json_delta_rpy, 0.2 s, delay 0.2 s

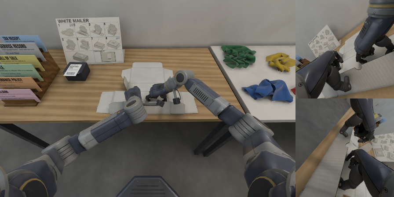R 550 -49 791, 15 -1 -99, 10 99 1, 41, tips 15 8 118, 15 86 119, 6 43 74, -10 40 66, -21 39 60. L 522 57 834, 31 6 -95, -93 -17 -31, 30, tips 15 -16 107, 16 -79 108, 6 -43 74, -10 -40 66, -21 -39 59. Base. Head 0 52. Camera 105 0 1376, 62 0 -78, 0 -100 0

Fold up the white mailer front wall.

{"right": {"position": {"x": -0.5, "y": 0.0, "z": 0.3}, "grip": 0.44}, "left": {"position": {"x": 2.4, "y": -0.1, "z": -2.2}, "rotation": {"roll": -0.4, "pitch": 2.2, "yaw": -0.1}, "thumb": {"thumb_x": 1.1, "thumb_y": 0.1, "thumb_z": 0.3}}}
